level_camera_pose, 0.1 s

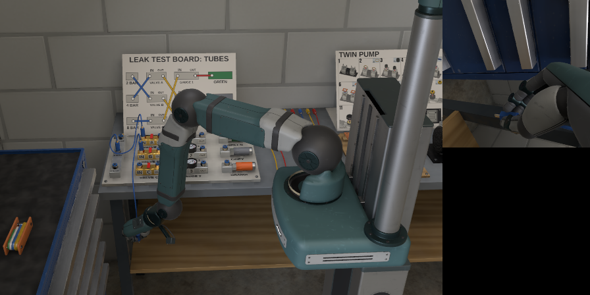R -266 1152 1345, -4 83 55, -99 5 -15, 6, tips 16 35 125, 24 54 125, 7 57 126. Base. Camera 1797, 0 52 86, 100 0 0
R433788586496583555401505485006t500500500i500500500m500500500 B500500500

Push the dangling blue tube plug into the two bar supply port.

R433788586496583555401505485000t500508497i499497498m499494497
